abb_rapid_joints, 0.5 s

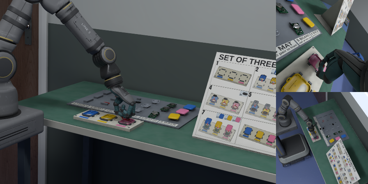R joints 23 20 -25 121 -28 23 67, 311 -322 22, -1 16 -99, 3 -99 -16, 0, tips 15 33 90, 17 43 91, 5 38 54. Torso joints 484. Base. Camera -993 -1041 503, 86 44 -25, 47 -88 6
MoveAbsJ [23.0,20.2,-25.1,120.6,-27.7,22.9,66.9], vmax, fine, tool0;
g_MoveTo 0.0;
Set_thumb [15.1,33.4,89.9];
Set_index [16.7,43.4,91.4];
Set_middle [5.4,37.7,54.2];
Set_torso [484.4];
Set_base [0.0,0.0,0.0];

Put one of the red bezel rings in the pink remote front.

MoveAbsJ [22.4,21.8,-25.5,121.2,-28.4,20.1,67.8], vmax, fine, tool0;
Set_thumb [15.5,36.4,87.9];
Set_index [16.5,40.7,89.9];
Set_middle [5.4,37.2,54.8];
